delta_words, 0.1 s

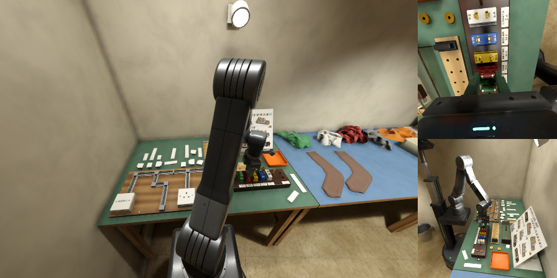R 218 609 501, 0 100 0, 9 0 -100, 36. Base. Camera 704, 0 61 79, 100 0 0

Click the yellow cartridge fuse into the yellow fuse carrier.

R up 8 away 1 open 7 B500500500
